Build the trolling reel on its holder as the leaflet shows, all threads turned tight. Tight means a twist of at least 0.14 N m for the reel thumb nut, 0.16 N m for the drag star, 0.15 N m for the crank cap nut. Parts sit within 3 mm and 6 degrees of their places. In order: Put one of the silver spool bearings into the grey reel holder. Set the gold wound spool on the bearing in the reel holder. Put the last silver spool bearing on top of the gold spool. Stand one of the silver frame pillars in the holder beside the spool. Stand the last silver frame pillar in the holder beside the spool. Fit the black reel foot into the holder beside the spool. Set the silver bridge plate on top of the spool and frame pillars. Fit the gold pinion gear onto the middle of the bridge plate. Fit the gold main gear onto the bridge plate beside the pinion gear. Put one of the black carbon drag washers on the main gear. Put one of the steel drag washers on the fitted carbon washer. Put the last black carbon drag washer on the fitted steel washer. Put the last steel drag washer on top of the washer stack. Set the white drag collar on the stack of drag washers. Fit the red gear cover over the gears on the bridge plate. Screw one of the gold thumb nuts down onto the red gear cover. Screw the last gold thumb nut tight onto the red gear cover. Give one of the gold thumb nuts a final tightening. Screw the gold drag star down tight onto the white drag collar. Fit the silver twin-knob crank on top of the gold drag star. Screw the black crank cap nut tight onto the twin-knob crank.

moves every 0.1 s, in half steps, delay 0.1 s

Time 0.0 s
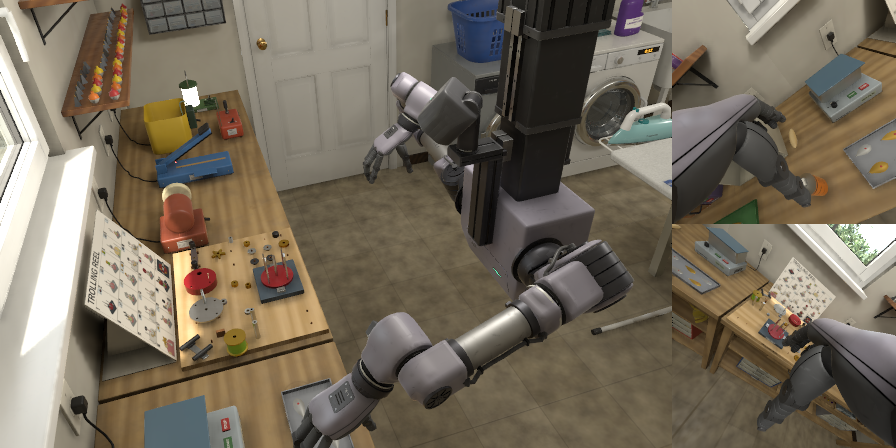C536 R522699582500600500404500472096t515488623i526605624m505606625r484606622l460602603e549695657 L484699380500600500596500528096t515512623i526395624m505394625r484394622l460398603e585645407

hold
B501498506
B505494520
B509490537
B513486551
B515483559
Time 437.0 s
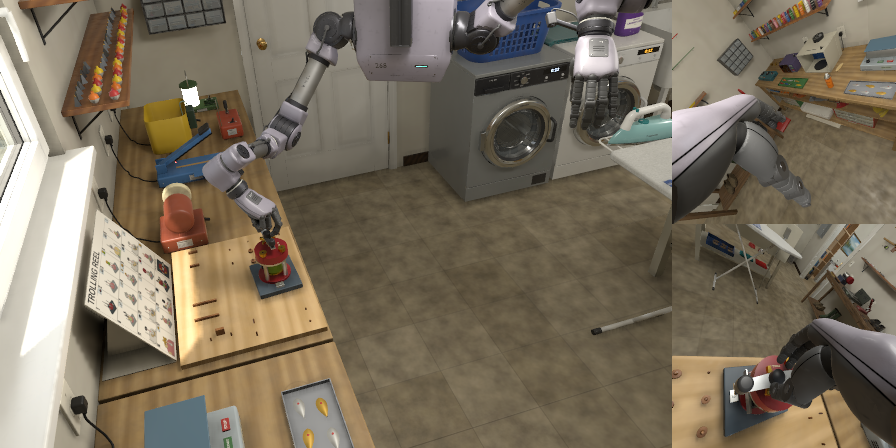C536 R430734571500600499595500470030t515524624i522569625m505569625r489540566l473538559e442694646 L609622505500600500524500597096t515512623i526395624m505394625r484394622l460398603e637567606

hold
hold
hold
R500504500500502500500i500499500m500499500
R500506498500504500500t500503500i500495500m500496500
R500506500500504500500
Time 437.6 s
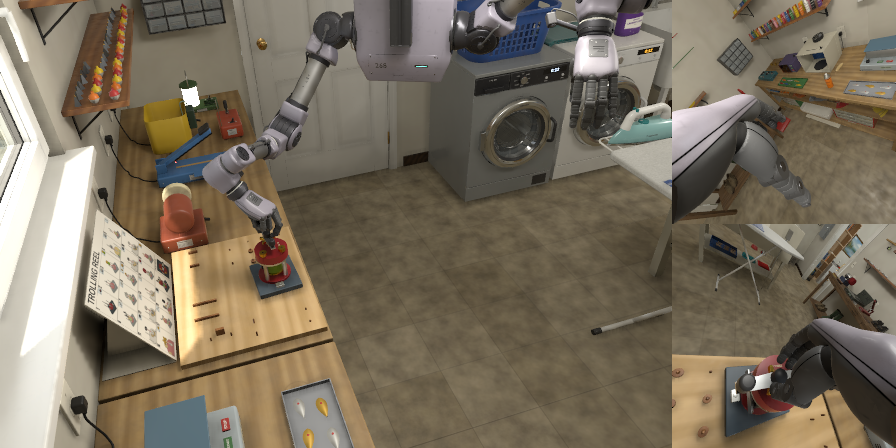C536 R430735571500600500596500470030t515524624i522569625m505569625r489540566l473538559e443694646 L609622505500600500524500597096t515512623i526395624m505394625r484394622l460398603e637567606

R500502500500504500500t500503500i500495500m500496500
R500500500500506500500t500503500i500495500m500496500
R500500500500506500500i500495500m500496500
R500500500500508500500t500498500i500495500m500496500
R500500500500518500500i500499500m500496500
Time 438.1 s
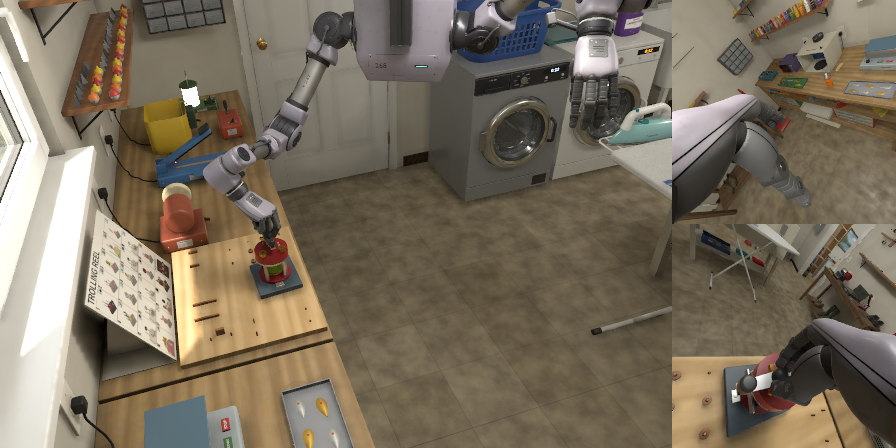C536 R430735571500600500594500466019t515528624i522561626m505563625r489540566l473538559e443695647 L609622505500600500524500597096t515512623i526395624m505394625r484394622l460398603e637567606

R500502500500552500500t501507499i500497499m500498499r500500499
R498502500500588500500t501516496i499493497m500495497r500500497l500500498
R498500500500602500500t502522494i499489496m500492496
R500500500500606500500t502518495m500490496r500500497l500500497
R500500498498608500500t502518495i499488496m500489496r500500497
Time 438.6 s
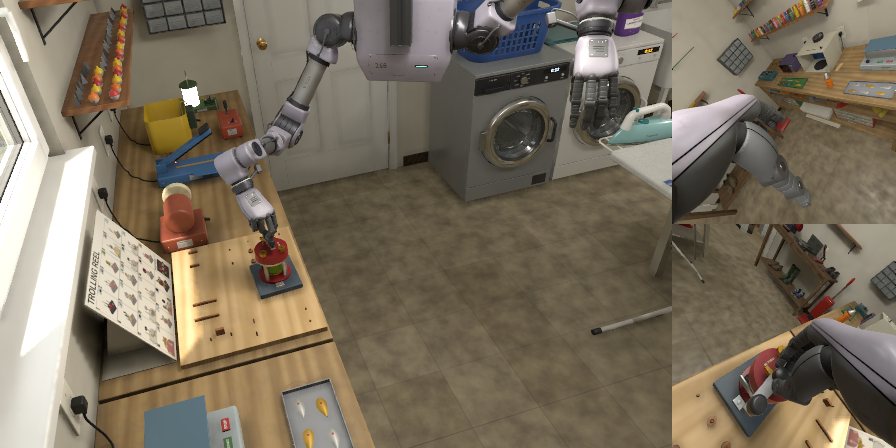C536 R430735571500600501561501421015t515530624i522560625m505561625r489540563l473538558e443700661 L609622505500600500524500597096t515512623i526395624m505394625r484394622l460398603e637567606

R498500498498606502500l500500498
R498500500500604502500t503518494r500500497l500500498
R498500500500606502500m500490495l500500498
R498500500500606502500r500501497l500501498
R498500502502606502500
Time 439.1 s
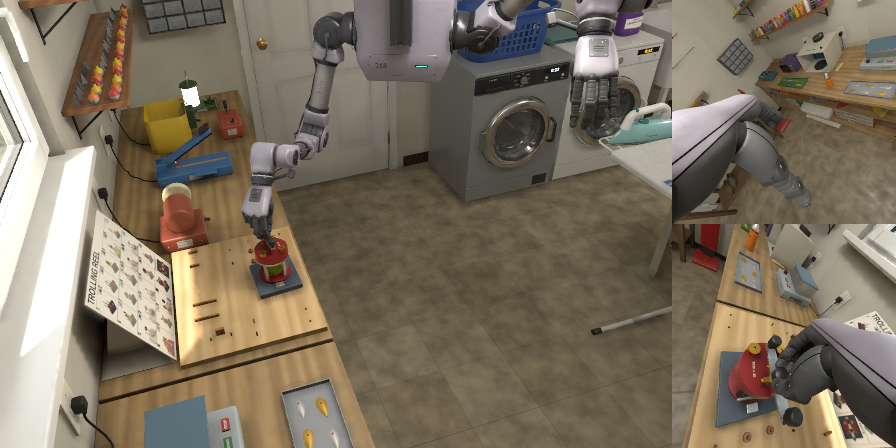C536 R430735570501600500465500406015t515530624i522560625m505561625r489540559l473538554e466710665 L609622505500600500524500597096t515512623i526395624m505394625r484394622l460398603e637567606

R498500502502606502500t501518494r500501498l500501498
R498500502502606502500
R498500502502604502500
R500500502502606502500i499487495r500501499l500501499
R500500504502606500500
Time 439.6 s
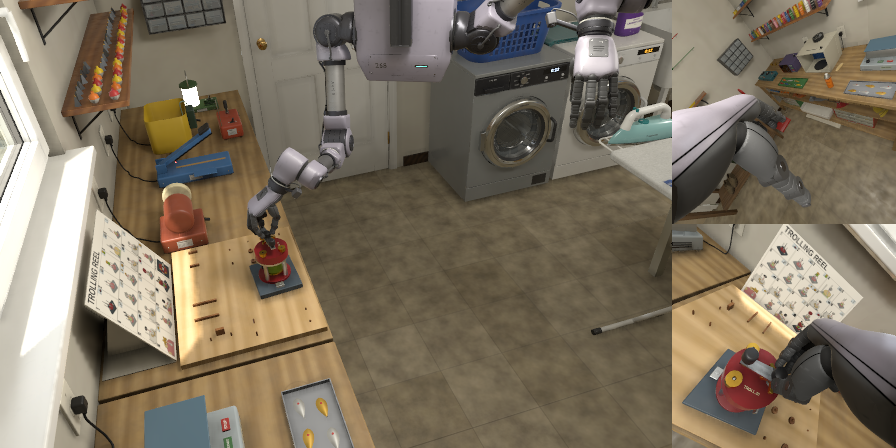C536 R430735570500600499402500478015t516531624i522560626m505561625r488542557l472539552e485708649 L609622505500600500524500597096t515512623i526395624m505394625r484394622l460398603e637567606

R500500504502600500500
R500500504504562500500
R500498504504522500500
hold
hold
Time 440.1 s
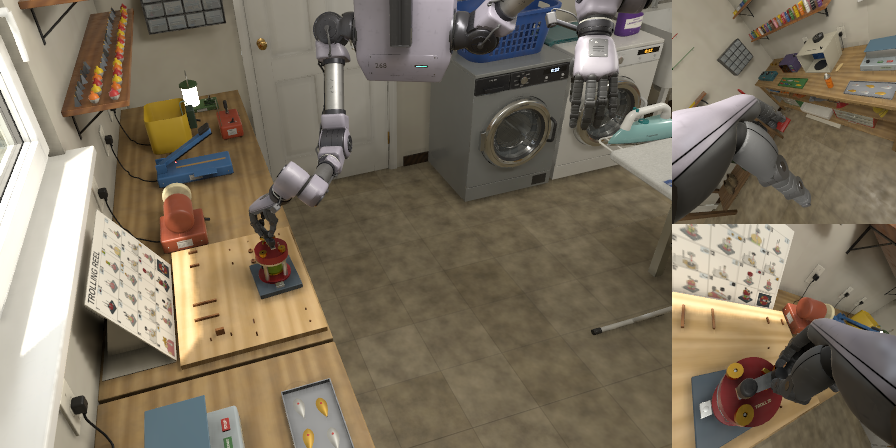C536 R430735570499600500410499544015t515530624i522560625m505561625r488542556l472540551e483701634 L609622505500600500524500597096t515512623i526395624m505394625r484394622l460398603e637567606

R500500502502498498500t501514496i499491497m500493497
R500498500502496498500t500505499i500497499m500498499
R500494502500492498500t500499500i500501500m500501500
R502488502500488500500
R502488500500482500500m500501500
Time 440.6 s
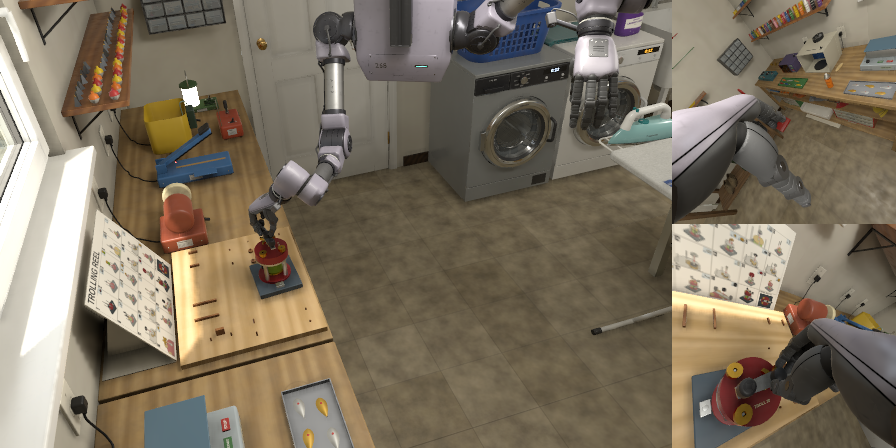C536 R430734571500600500409500541018t515528624i522562626m505562625r488542556l472540551e483701634 L609622505500600500524500597096t515512623i526395624m505394625r484394622l460398603e637567606

R502492498500470498500t500499500i500501500
R500498500502440498500t500497500i500504500m500504500r500500501l500500501
R500500500500410500500t500495500i501508500m500507500r500499505l500499504
R502500502500398500500r500497506l501498505
R502500502500396500500t500498500r500498507l501498506
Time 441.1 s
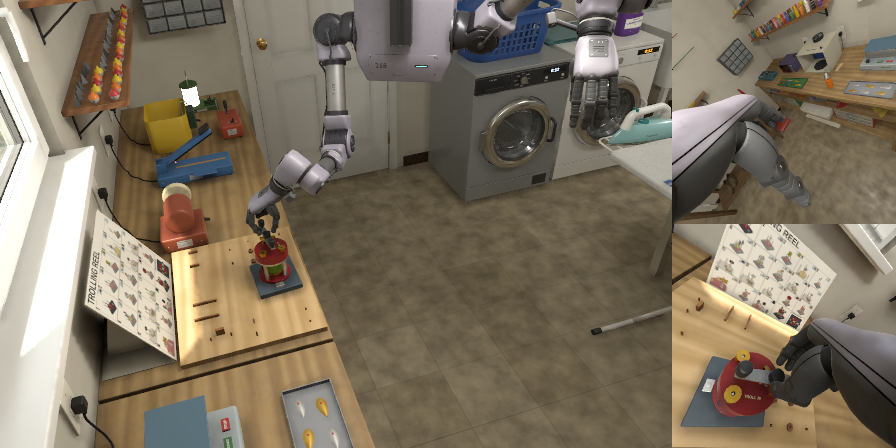C536 R430733570500600500401500488027t515525624i522567626m505567625r488542559l473539554e485706643 L609622505500600500524500597096t515512623i526395624m505394625r484394622l460398603e637567605

R500500500498396500500r500499505
R500500500498396500500l500500503
R502500500498396500500r500500502
R502500502498394498500l500500501
R500498502500394498500
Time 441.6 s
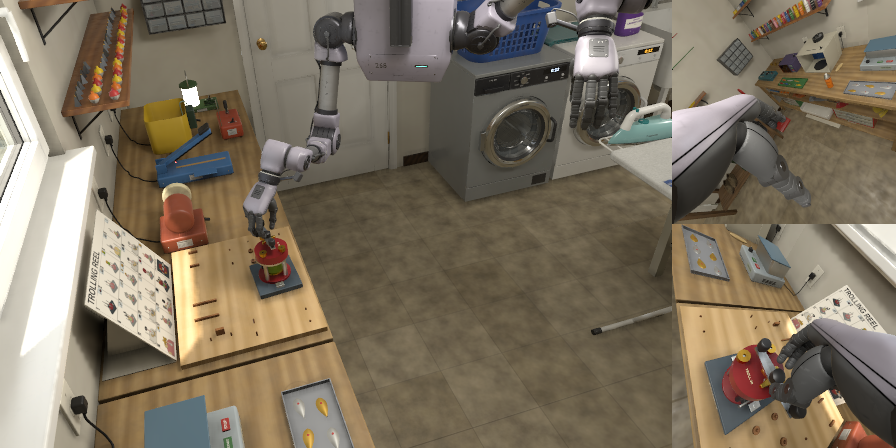C536 R431733570499600500454500411031t515524624i522569626m505569625r489540566l473538559e473711661 L609622505500600500524500597096t515512623i526395624m505394625r484394622l460398603e637567606

R500498502500394498500
R500498502500396496500
R498500504500394496500
R496498502500396498500
R498498500500398498500
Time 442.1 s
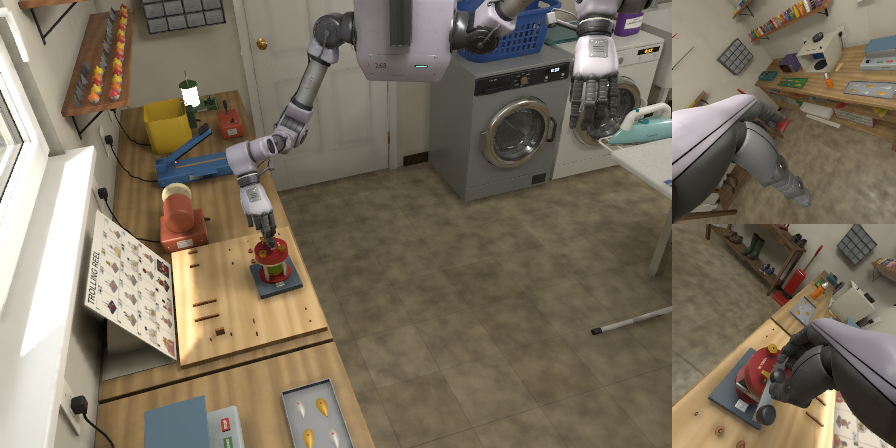C536 R431733571499600500549501413031t515524624i522569626m505569625r489540566l473538559e446703666 L609622505500600500524500597096t515512623i526395624m505394625r484394622l460398603e637567606

R498498500500394498500
R498498500502402498500
R500502500502436498500
R500508500
hold
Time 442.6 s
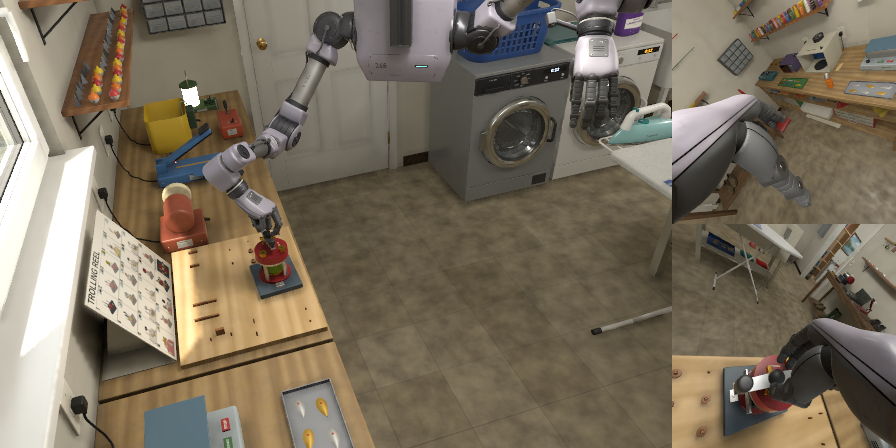C536 R430734571500600499596500471031t515524624i522569626m505569625r489540566l473538559e442694646 L609622505500600500524500597096t515512623i526395624m505394625r484394622l460398603e637567606

R500502500
hold
hold
R500504498500502500500t500501500i500497499m500499500
R500508498500504500500t500504500i499494499m500496500
R500506498500504500500i500495500
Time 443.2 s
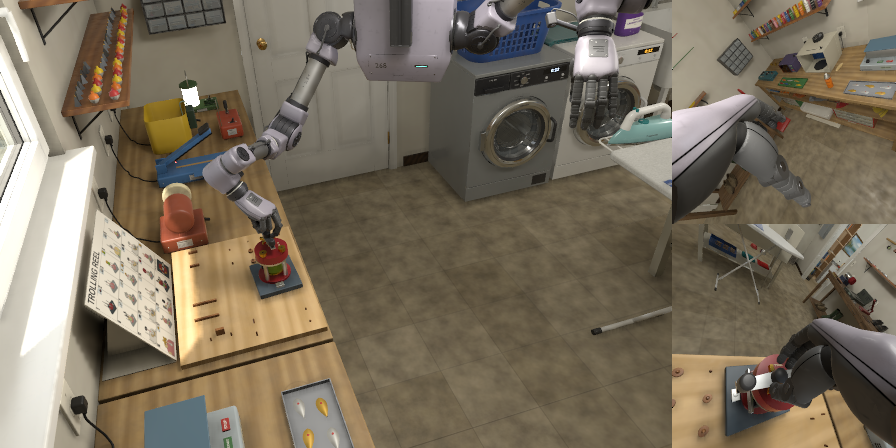C536 R430735571500600500595500470029t515524624i522568625m505569625r489540566l473538559e443694646 L609622505500600500524500597096t515512623i526395624m505394625r484394622l460398603e637567606

R500502500500504500500t500504500m500496500
R500500500500504500500t500503500i500497500m500496500
R500500502500506500500t500504500i500495500m500496500
R500500500500510500500t500498500m500496500
R500500500500518500500t500498500i500501500m500498500
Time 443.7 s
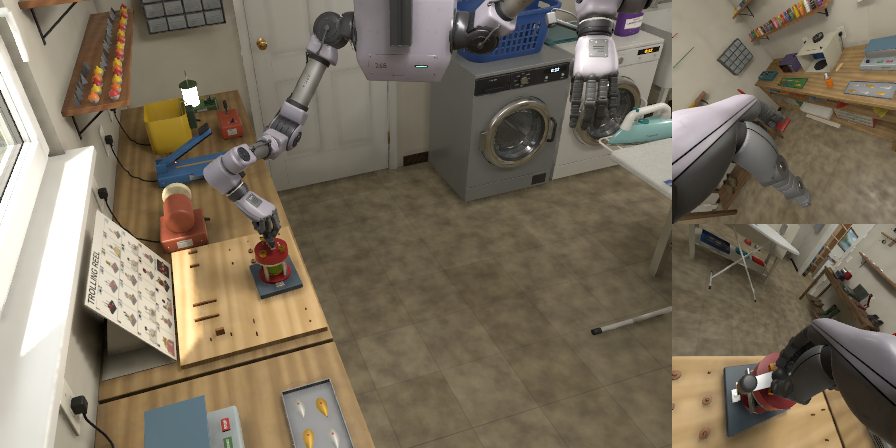C536 R430735571500600500594500465018t515528624i522561625m505562625r489540566l473538559e443695647 L609622505500600500524500597096t515512623i526395624m505394625r484394622l460398603e637567606

R500500500500552500500t501509498i500498499m500497499r500500499l500500499
R500500500500586500500t501517496i499493498m500494497r500500497l500500497
R500502502500602500500t502522493i499489496m500491495
R500502500500606500500m500490495r500500497l500500498
R500500498498606500500i499489496m500489495r500500497l500500498
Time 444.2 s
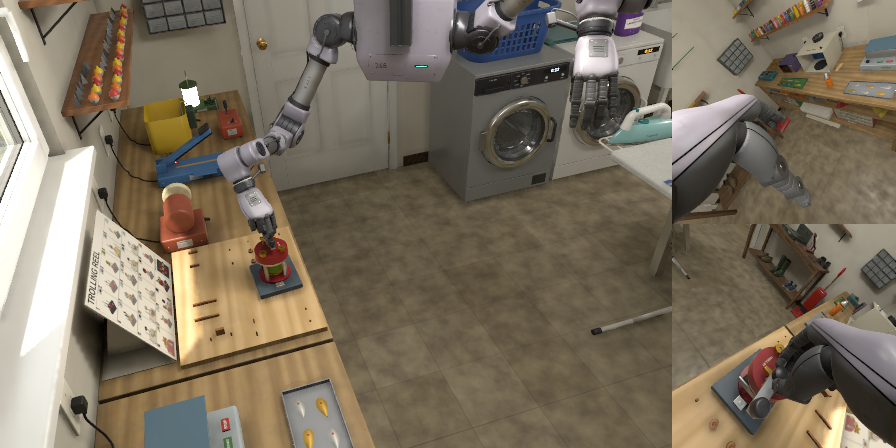C536 R430735571500600501553501415015t514531624i522561625m505561625r489540563l473538557e444700661 L609622505500600500524500597096t515512623i526395624m505394625r484394622l460398603e637567606

R500500498498608500500m500489496r500500497l500500498
R500500498498606502500r500500497l500500498
R500500500500608502500r500501497l500501498
R498500500500606502500
R498500500502606502500r500501498l500501498
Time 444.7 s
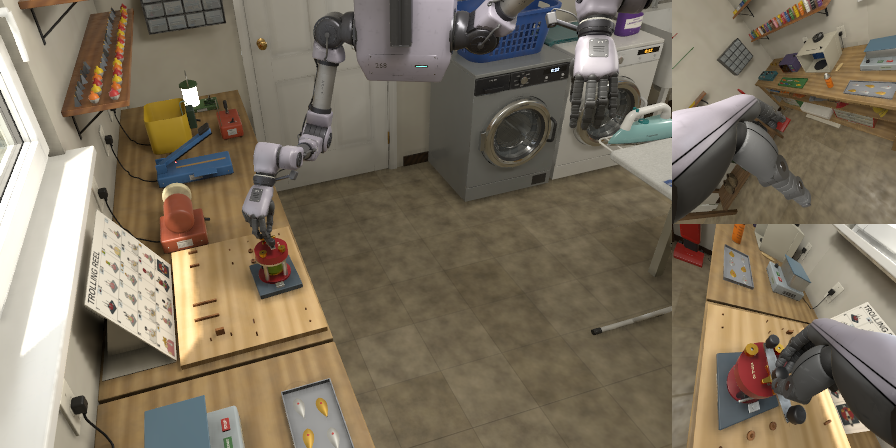C536 R430735570501600500457500410015t515531624i522561625m505561625r488541558l473538554e466710666 L609622505500600500524500597096t515512623i526395624m505394625r484394622l460398603e637567606

R498500500502608502500
R498500500502608502500
R498500502502604502500r500501499l500501499
R498500502502604502500
R500500502502604502500
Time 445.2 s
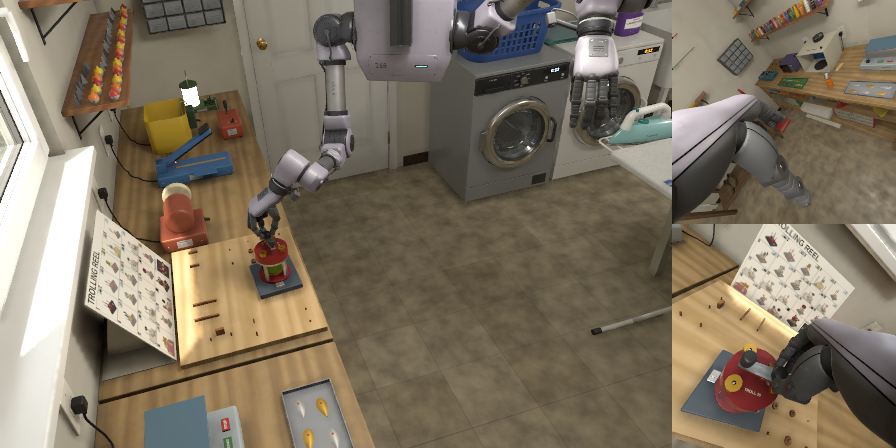C536 R430736570501600500401501488015t515531624i522561625m505561625r488542556l472539552e485708649 L609622505500600500524500597096t515512623i526395624m505394625r484394622l460398603e637567606

R500500502500598502500
R500498502500564500500
hold
hold
hold
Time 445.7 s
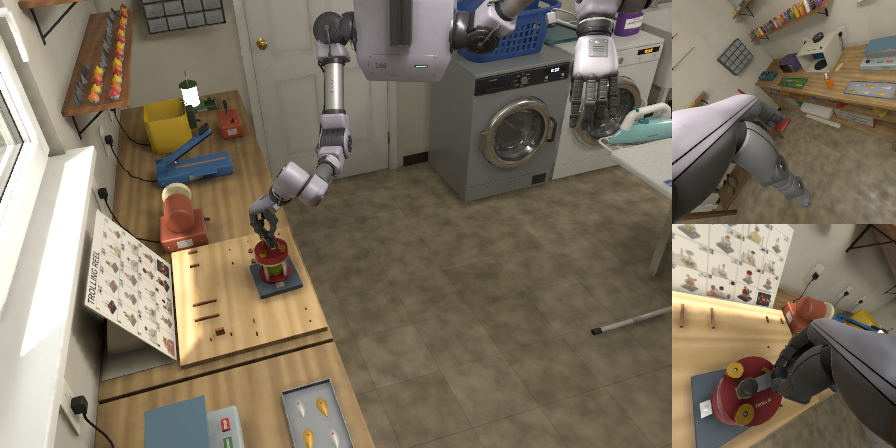C536 R430735570500600500410500544015t515531624i522561625m505561625r488542556l472540551e483701634 L609622505500600500524500597096t515512623i526395624m505394625r484394622l460398603e637567606

Rt501510497i500494498m500495498
R500498500500496500500t500499500i500499500m500499500
R500494500500492500500i500501500m500501500
R500488500500488500500
R500488500500482500500t500500499i500501500m500501500
R500492498500470500500t500499500i500501500m500502500
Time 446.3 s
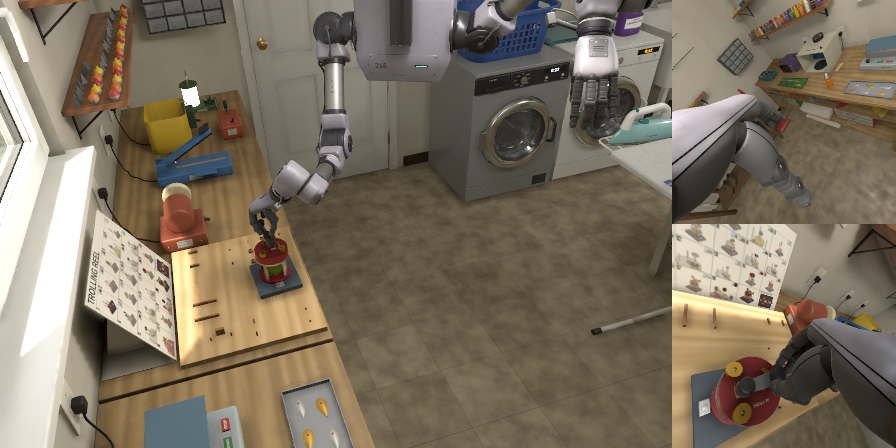C536 R430734571500600500408500540019t515528624i522563625m505562625r488542556l472540551e483701635 L609622505500600500524500597096t515512623i526395624m505394625r484394622l460398603e637567606

R502498498500440498500t500495500i501506500m500507500r500499504l500499503
R502500500500410498500m500507500r500498506l501498505
R502500502500398500500i500505500r500498506l501498505
R500500500498394500500r500499505l500499504
R500500500498396500500r500500504l500500503
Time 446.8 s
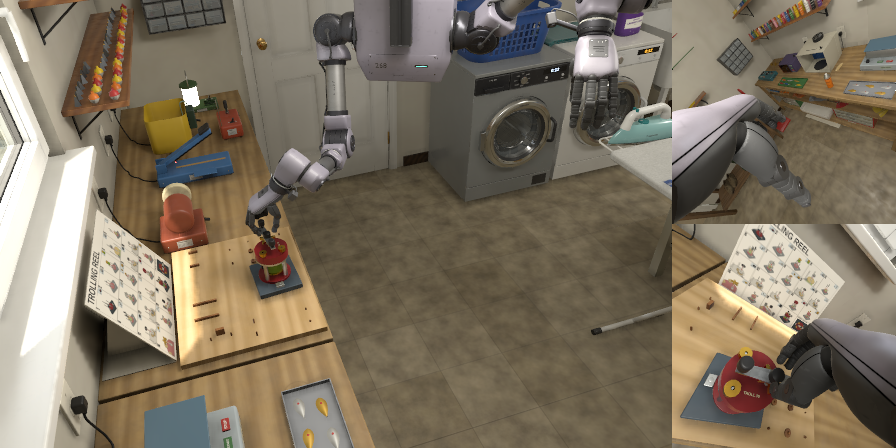C536 R430733570500600501402501479029t515524624i522568625m505569625r489540562l473538556e485707647 L609622505500600500524500597096t515512623i526395624m505394625r484394622l460398603e637567606

R500498502498396500500
R502498502498394500500
R500498502498396498500l500500501
R500498502498396498500
R500498502500394498500
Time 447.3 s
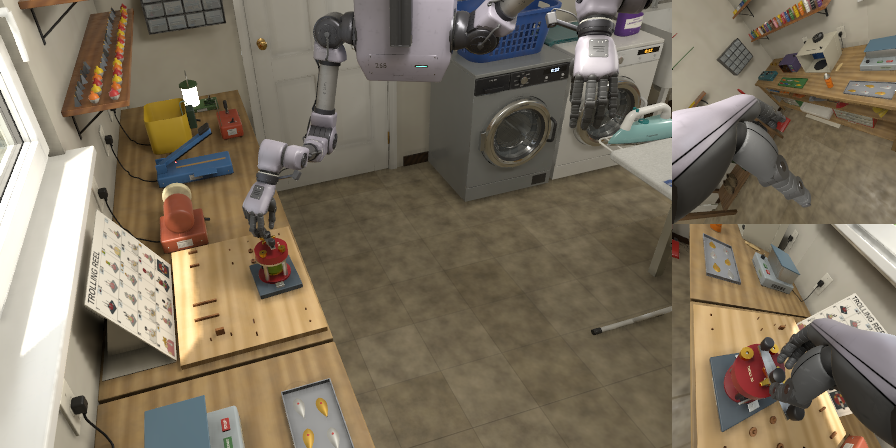C536 R431733571499600501463500407030t515524624i522569625m505569625r489540566l473538559e468710664 L609622505500600500524500597096t515512623i526395624m505394625r484394622l460398603e637567606

R500500502500394498500
R498498500500394498500
R498498502500394496500
R498498502500396496500
R498498502500394498500
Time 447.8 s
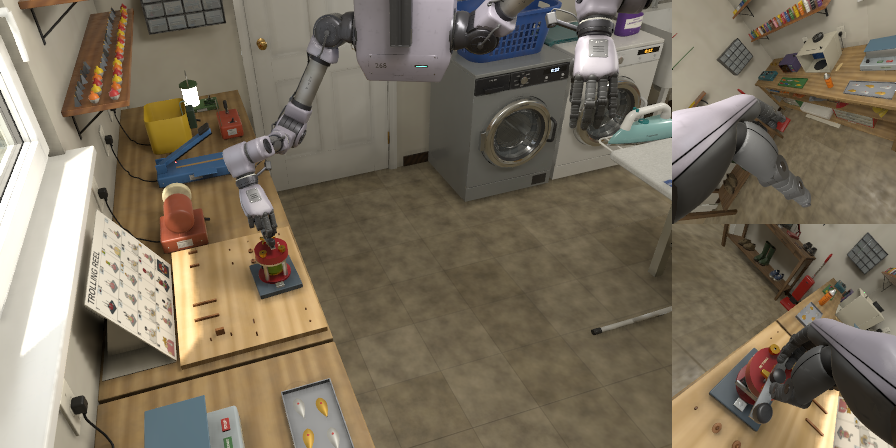C536 R431733571499600500557501418030t515524624i522569625m505569625r489540566l473538560e444701663 L609622505500600500524500597096t515512623i526395624m505394625r484394622l460398603e637567606

R498498500500402498500
R500502498500438498500
R500508500502478498500
hold
R500502500
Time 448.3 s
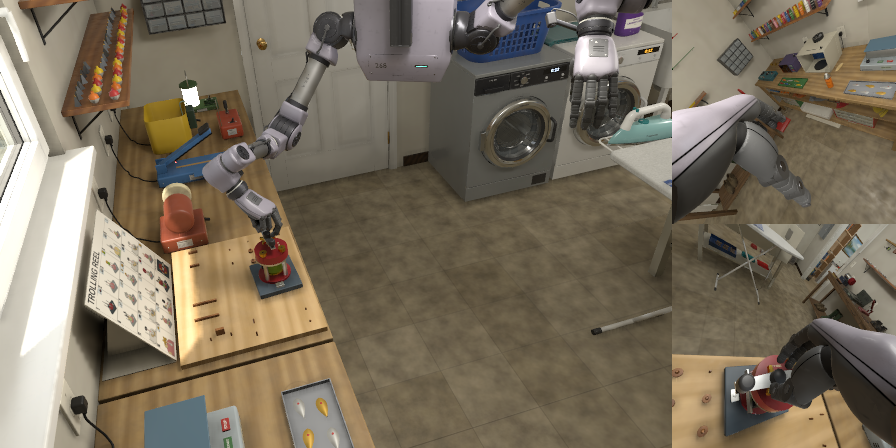C536 R430734571500600500596500471030t515524624i522569625m505569625r489540566l473538560e443694646 L609622505500600500524500597096t515512623i526395624m505394625r484394622l460398603e637567606

hold
hold
R500504498500502500500i500499500m500498500
R500506496500504500500t500503501i500495500m500495500
R500504498500504500500m500495500
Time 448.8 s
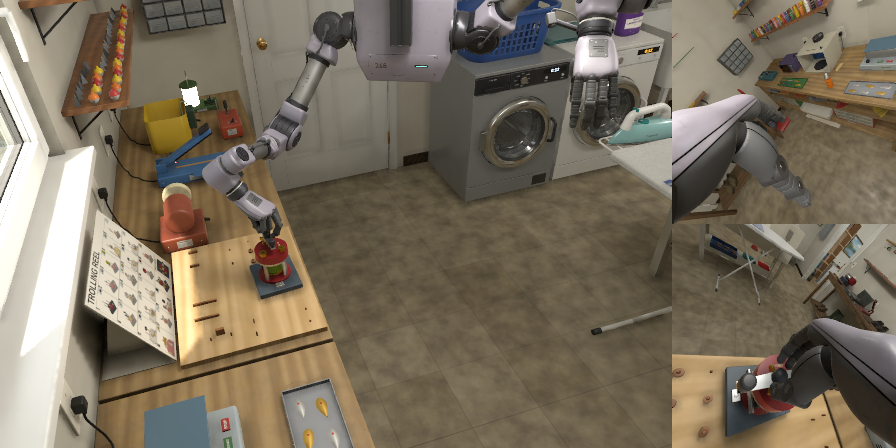C536 R430735571500600500596500471030t515524624i522569625m505569625r489540566l473538560e443694646 L609622505500600500524500597096t515512623i526395624m505394625r484394622l460398603e637567606

R500502500500504500500t500504500i500495500m500495500
R500500500500506500500t500505500i500495500m500495500
R500500500500506500500t500505500i500495500m500495500
R500500500500508500500t499500500i500495500m500494500
R500500500500518500500t500503499i500499500m500498499
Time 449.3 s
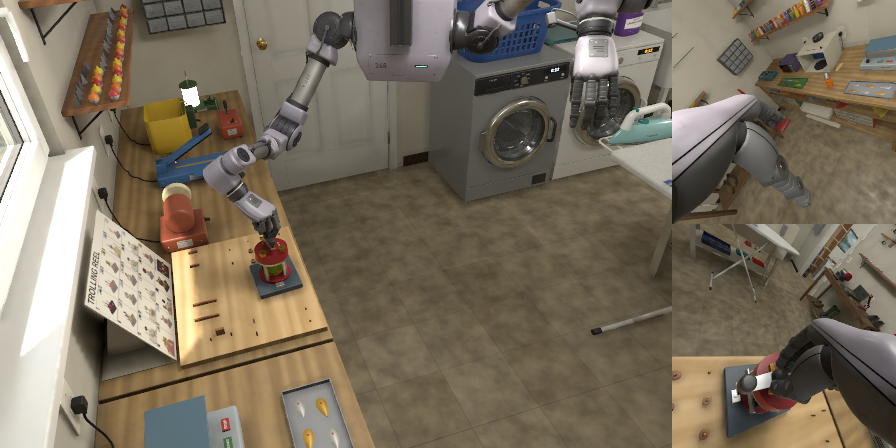C536 R430736571500600500594500466018t515528625i522562625m505562626r489540566l473538560e443695647 L609622505500600500524500597096t515512623i526395624m505394625r484394622l460398603e637567606

R500502500500552502500t501511497i500496498m500496497r500500499l500500499
R498502500500586502500t502520494i499493497m500493496r500500497l500500497
R500500502500602500500t503524492i499490496m500490495
R500500500498608500500t503522493r500500497l500500497
R500500498498606500500t503520493i499489496m500489495r500500497
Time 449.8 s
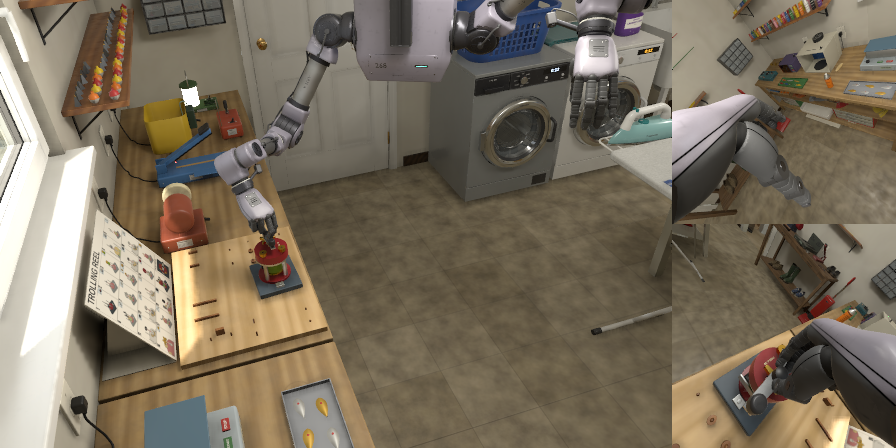C536 R430736571500600501560501420015t514531624i522561625m505561625r489540563l473538557e444700661 L609622505500600500524500597096t515512623i526395624m505394625r484394622l460398603e637567606

R500500500498608500500l500500498
R500500500500604502500r500500497l500500498
R500500500500608502500
R498500500500606502500r500501497l500501498
R498500500500608502500
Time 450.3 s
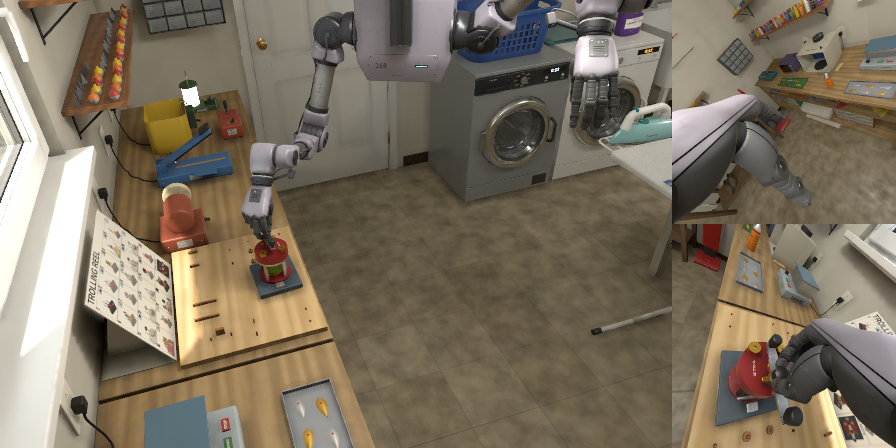C536 R430736570501600500466500406015t514531624i522561625m505561625r489540559l473538554e466710666 L609622505500600500524500597096t515512623i526395624m505394625r484394622l460398603e637567606

R500500500502606502500
R500500500502608502500t503521493r500501499l500501498
R500500500502606502500
R500498500502606502500
R500498502502606500500
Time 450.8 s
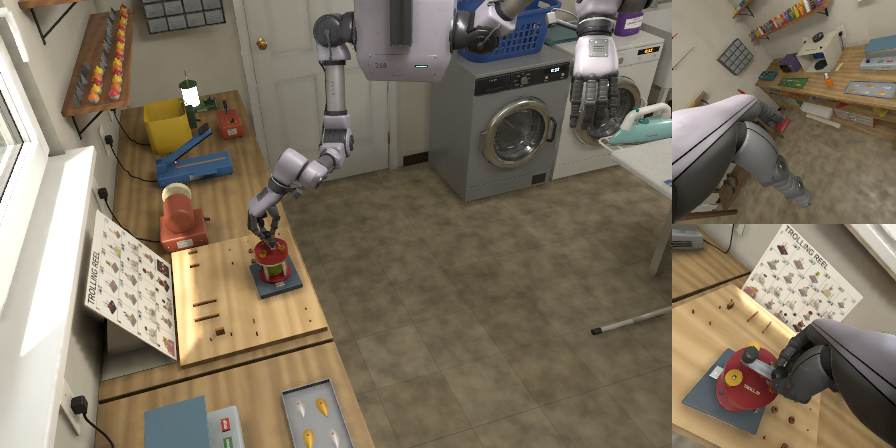C536 R430736570500600499402500478015t515531624i522561625m505560625r488542556l472539551e485708649 L609622505500600500524500597096t515512623i526395624m505394625r484394622l460398603e637567606

R498498502502598500500
R498498502502562500500
hold
R500498502500504500500
hold
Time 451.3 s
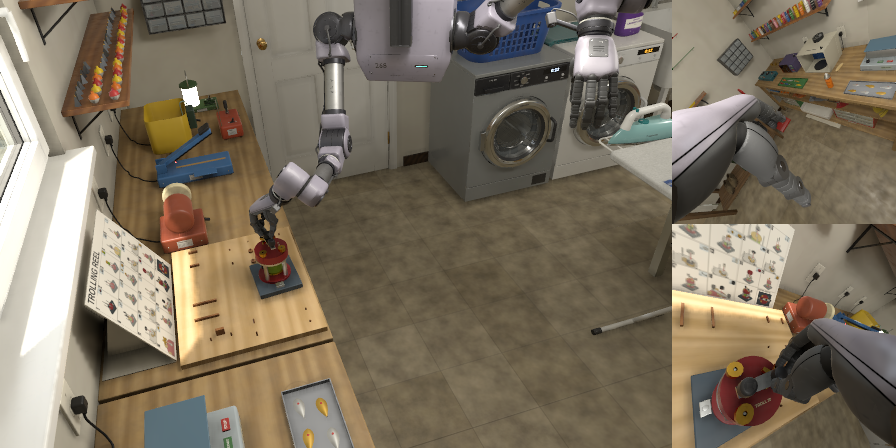C536 R430736571500600500410500544015t516531624i522561625m505560625r488542556l472539551e483701634 L609622505500600500524500597096t515512623i526395624m505394625r484394622l460398603e637567606

hold
R500498500500496500500t501516495i499491497m500493497r500501500l500501500
R498498500500494500500t500505499i500497499m500498499
R498492500500492500500t500499500i500501500m500501500r500499500l500499500
R500488500500490500500r500499500l500499500
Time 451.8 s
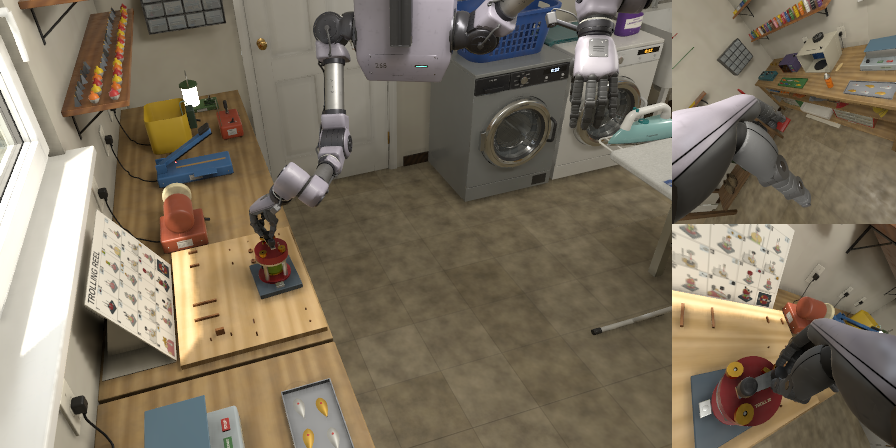C536 R430736570500600500410500543016t516530624i522561625m505561625r488543556l472540551e483701634 L609622505500600500524500597096t515512623i526395624m505394625r484394622l460398603e637567606

R500488498500482500500i500501500m500501500
R500492498500470498500t500500499i500501500m500501500
R502496500500440498500t500497500i500504500m500504500r500500502l500500501
R502500500500412500500t500495500i501506500m500507500r500499505l500499504
R502502502500400500500r500499505l500499504
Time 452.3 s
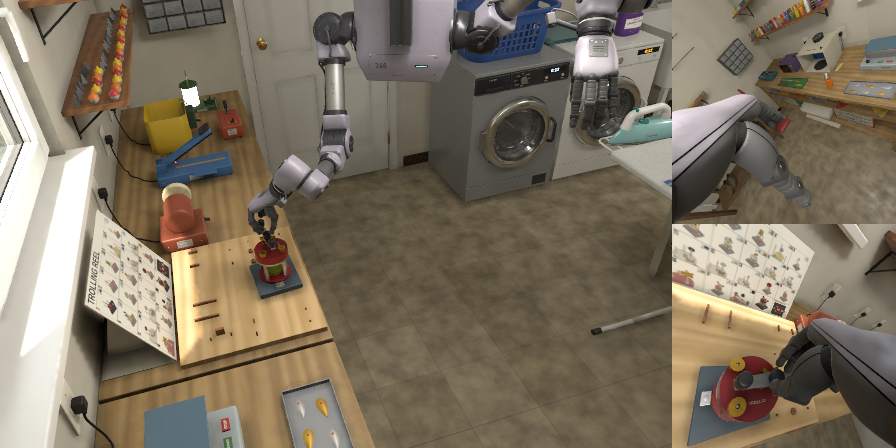C536 R430733570501600500401500516020t516528624i522564625m505563625r488542557l472539551e485704640 L609622505500600500524500597096t515512623i526395624m505394625r484394622l460398603e637567606

R502500500498396500500i500503500m500504500r500499506l500499505
R502500500498394500500t499499500r500499505l500499505
R502500502498394500500i500501500
R500498502498396500500
R500498502500394498500r500500501l500500501
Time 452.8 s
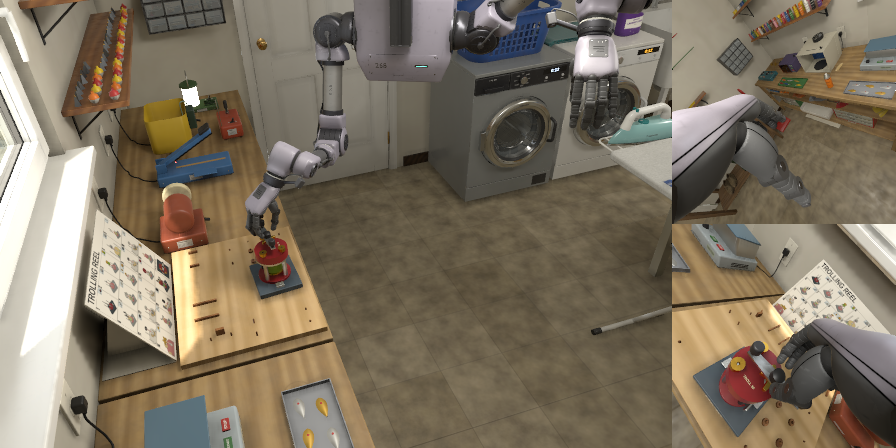C536 R430733570500600501431500428030t515524624i522569625m505569625r489540565l473537559e478711659 L609622505500600500524500597096t515512623i526395624m505394625r484394622l460398603e637567606

R500500500500396498500
R500500502498398498500
R500500504500396498500
R498498502500394498500
R498498500500394496500
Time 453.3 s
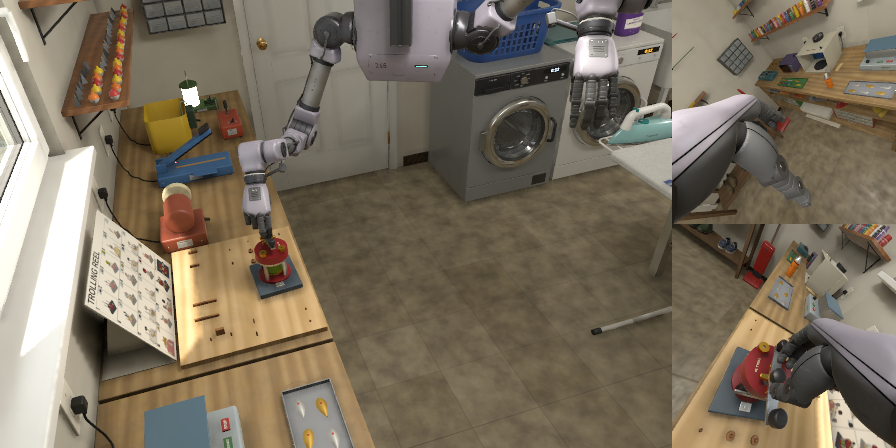C536 R431734571498600501521501402031t515524624i522569625m505569625r489540566l473537560e451705667 L609622505500600500524500597096t515512623i526395624m505394625r484394622l460398603e637567606

R498498502502396496500
R498498502502394498500
R498498500500402498500
R500502500500438496500
R502508500502478498500
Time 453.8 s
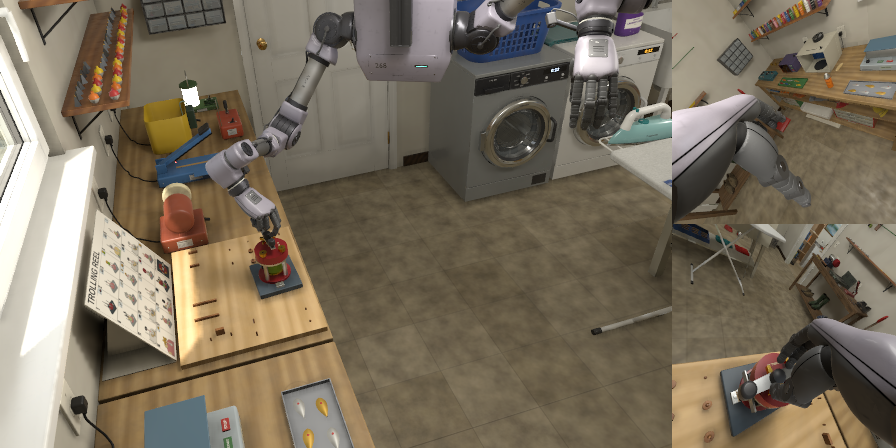C536 R430733571499600499593501462031t515524624i522569625m505569625r489540566l473537560e442695649 L609622505500600500524500597096t515512623i526395624m505394625r484394622l460398603e637567606

R500510502
hold
hold
hold
R500504500500502500500t500501500i500499500m500499500
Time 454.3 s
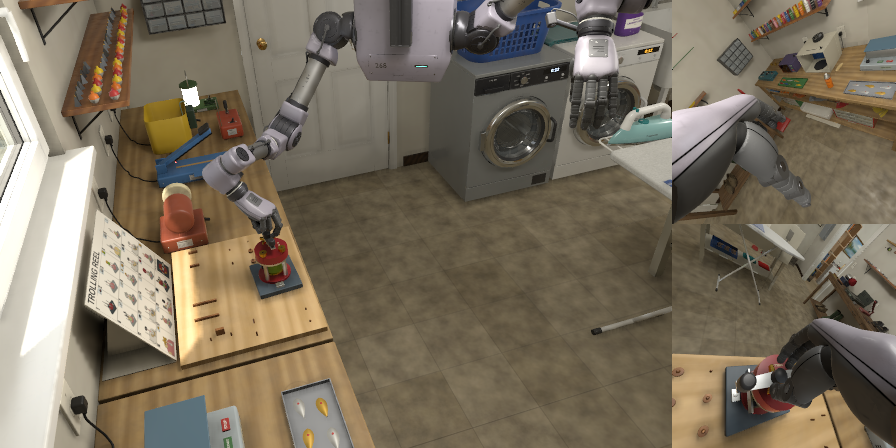C536 R430735571500600500596500471031t515524624i522569625m505569625r489540566l473537560e443694645 L609622505500600500524500597096t515512623i526395624m505394625r484394622l460398603e637567606

R500506498500504500500t500504500i500496500m500495500
R500504500500506500500t500504500
R500502500t500504500i500496500m500495500
R500500500500504500500t500504500i500496500m500495500
R500500498500506500500t500504500i500496500m500495500
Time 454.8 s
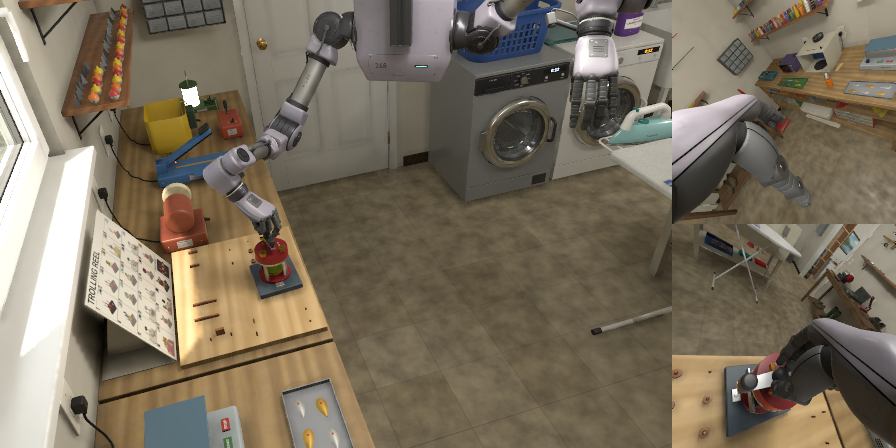C536 R430736571500600500595500468021t515528624i522565625m505564625r489540566l473537560e443695646 L609622505500600500524500597096t515512623i526395624m505394625r484394622l460398603e637567606

R500500500500508500500t500499500i500496500m500495500
R500500500500518500500i500496500m500500499
R500502500500552500500t501505499i500499500m500498499
R500502500500588500500t501515497i500497499m500495498r500501498l500500498
R500502502500604500500t502521494i499493497m500491497r500500497
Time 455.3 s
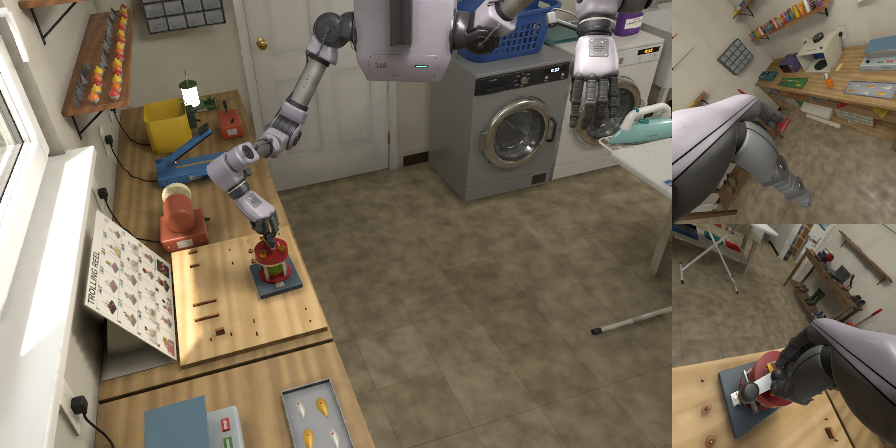C536 R430736571500600500581500442018t515529624i522562626m505561625r489540566l473537559e442697652 L609622505500600500524500597096t515512623i526395624m505394625r484394622l460398603e637567606

R500500500500606500500t503521493i499490496m500488495r500500497l500500497
R502500498498606500500r500500497
R500500498498606500500r500500497l500500498
R500500498500608502500r500500497l500500498
R500500498500608502500r500500497l500500498
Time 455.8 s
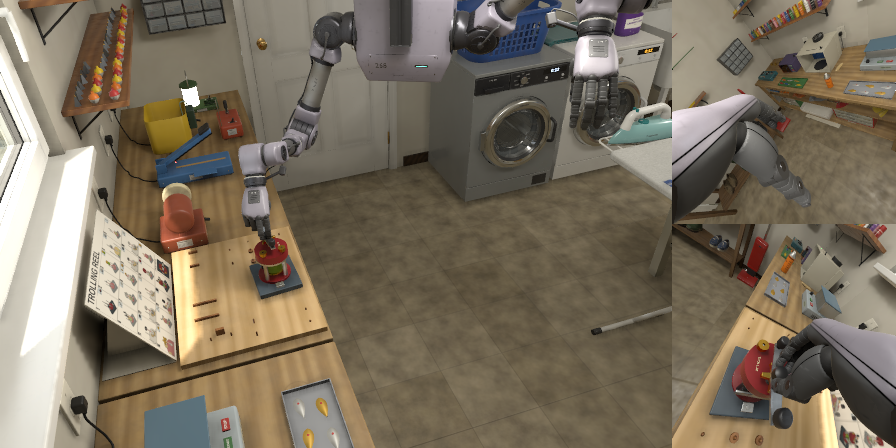C536 R430736571501600500496500400015t515531624i522562625m505561625r489540561l473537556e454707668 L609622505500600500524500597096t515512623i526395624m505394625r484394622l460398603e637567606

R500500500500608502500
R500500500500608502500t502520493r500501497l500501498
R500500500502608502500
R500500500502606502500
R500500500502606502500r500501499l500501498
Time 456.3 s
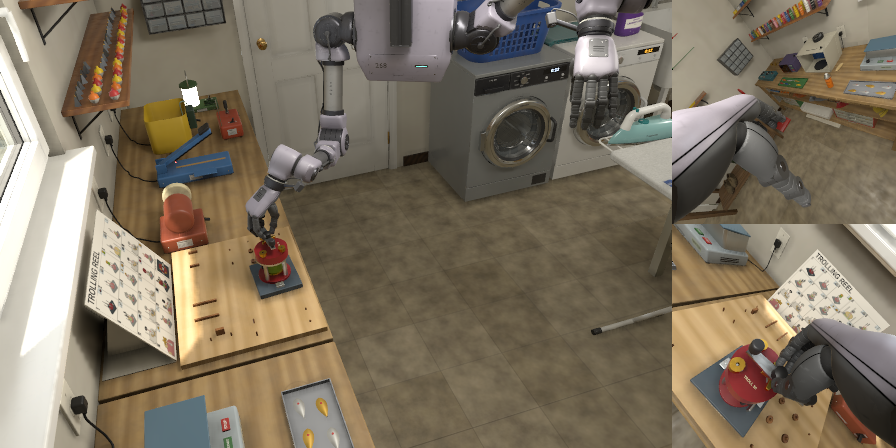C536 R430736570501600500413501450015t516531624i522562625m505560625r488541557l473538553e480710657 L609622505500600500524500597096t515512623i526395624m505394625r484394622l460398603e637567606

R498500500502606502500
R498500500502606502500
R498498502502600502500
R500498502500562502500
R500498502500522500500
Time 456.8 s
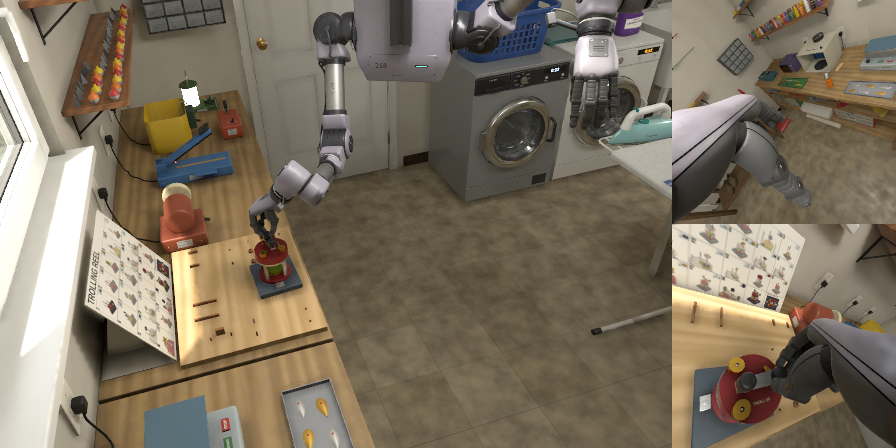C536 R430736570500600500409500540015t515531624i522561625m505560625r488542556l472539551e484702636 L609622505500600500524500597096t515512623i526395624m505394625r484394622l460398603e637567606

Rt500517495i499492498m500491496r500501500l500501500
R498498502502500500500t500519494i499490497m500490495
Rt500520493
hold
Rt501515495i499493497m500492496
R500498500500496500500t500505499i500498499m500497499
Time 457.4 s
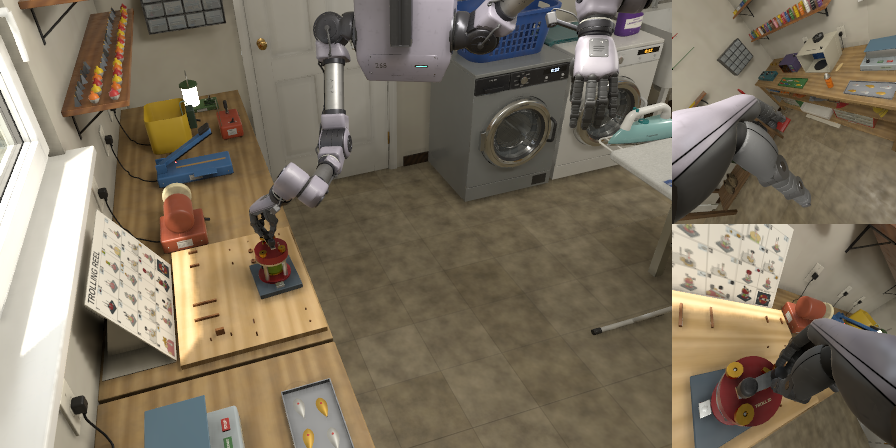C536 R430736570500600500410500545015t515531624i522561625m505560625r488543556l472540551e483701634 L609622505500600500524500597096t515512623i526395624m505394625r484394622l460398603e637567606

R500498500500494500500t500499500i500501500m500501500
R500492500500492500500
R500488498500490500500i500501500m500501500
R500490498500482498500t500500499i500501500m500501500
R500492500500470498500t500498500i500503500m500503500
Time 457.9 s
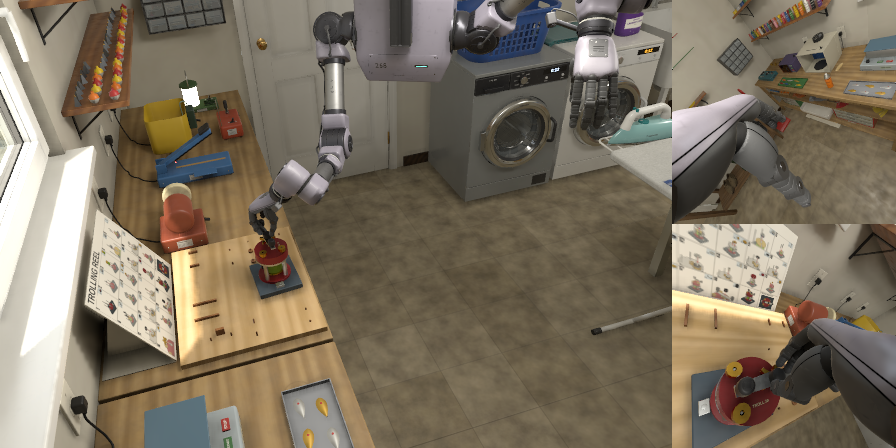C536 R430734570500600501408499538019t515529624i522563625m505562625r488543556l472540551e483701634 L609622505500600500524500597096t515512623i526395624m505394625r484394622l460398603e637567606

R500496500500440500500t500494500i501506500m500507500r500498504l500499503
R502500500498412500500t500496500m500507500r500499505l501498505
R502502502498398500500r500499505l501498506
R502500500500394500500r500499505l500499505
R502500500500394500500r500499505
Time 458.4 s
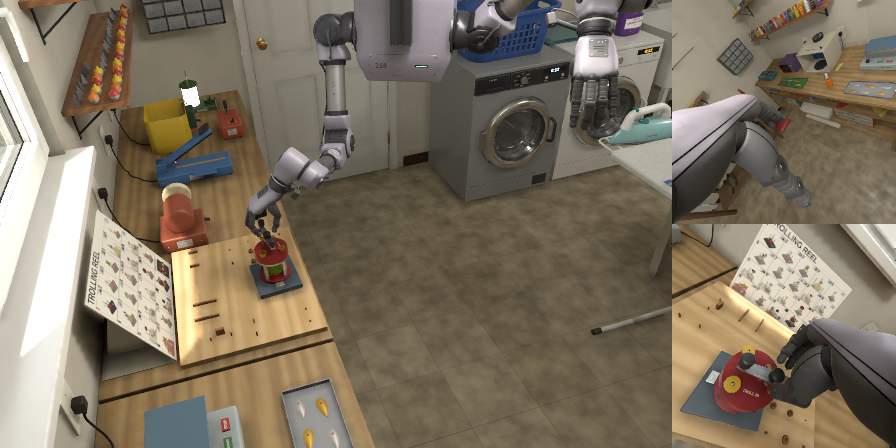C536 R430734570500600501405500470030t515524624i522569625m505569625r488541561l473538557e485708648 L609622505500600500524500597096t515512623i526395624m505394625r484394622l460398603e637567606

R502500500498394500500l500500502
R500500502498396498500
R500498502498394498500
R500498502498396498500
R500500502500396498500
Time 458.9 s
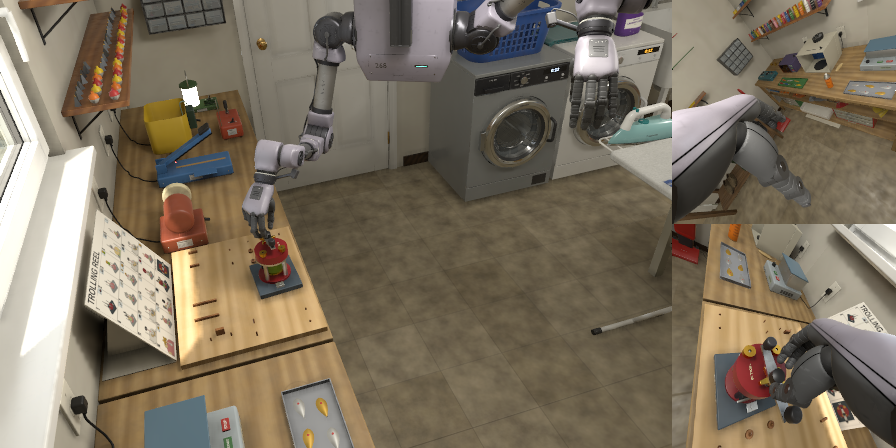C536 R430734571499600500472500404030t515524624i522569625m505570625r489541566l473538559e467710664 L609622505500600500524500597096t515512623i526395624m505394625r484394622l460398603e637567606

R500498502500394498500
R500498502500396498500
R498498502500394496500
R496498500500394496500
R498498500500396498500
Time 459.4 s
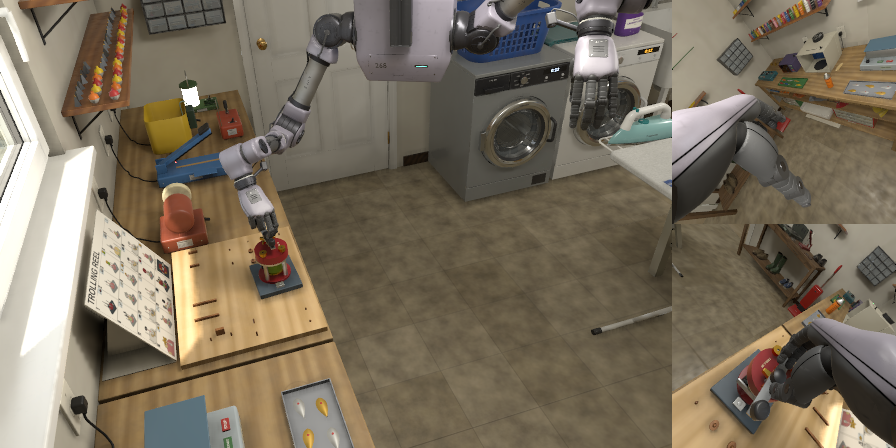C536 R430734571499600500565501424030t515524624i522569625m505570625r489541566l473538559e444701663 L609622505500600500524500597096t515512623i526395624m505394625r484394622l460398603e637567606

R500498500502402498500
R500502500502438498500
R500508502
R500508504502496500500
hold
